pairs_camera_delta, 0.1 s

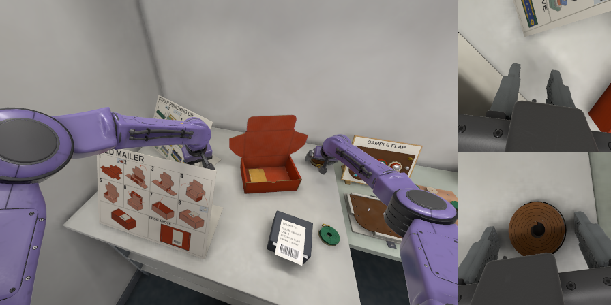R 440 39 865, 14 31 94, 96 18 -20, 94. L -120 56 684, -10 55 83, 93 -25 28, 35. Base. Head -2 42. Camera 632, 0 -74 -67

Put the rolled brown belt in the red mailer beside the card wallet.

R: position x=+0 y=-1 z=+0 rotation rx=+0.0 ry=+0.4 rz=+0.3 grip=-40 | L: position x=+0 y=+0 z=+0 | base forward=+0 left=+0 turn_left=+0.0
